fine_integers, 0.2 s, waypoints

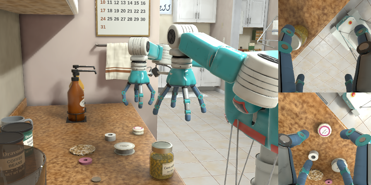R 502 -138 128, 0 0 -100, 0 100 0, 77, tips 0 -45 123, 45 0 123, 0 45 123, -45 0 123. L 424 146 169, 0 0 -100, 0 -100 0, 126, tips 0 73 123, 73 0 123, 0 -73 123, -73 0 123. Camera 681 956 395, -16 -97 -20, -99 16 1
50166,-13787,12790,-7,31389,54,7677,0,-4504,12287,4500,0,12321,0,4513,12342,-4470,0,12293,42402,14582,16905,31415,3,-33,12610,0,7273,12311,7281,0,12307,0,-7280,12308,-7280,0,12308

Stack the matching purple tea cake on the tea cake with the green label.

done
